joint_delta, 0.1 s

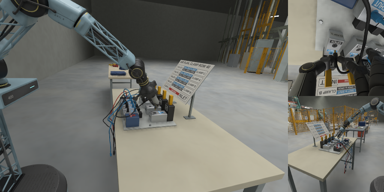R joints 32 52 31 85 -2 22 -120, 948 -97 988, 50 25 -83, -30 95 11, 6, tips 0 -16 175, 30 96 176, 0 13 178, -30 95 176. Torso joints 550. Base. Camera 681 -839 1309, 24 92 -32, 97 -23 5

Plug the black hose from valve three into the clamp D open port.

R500500500500500500500494t500529483i500500500m500453468r500500500 B500500500
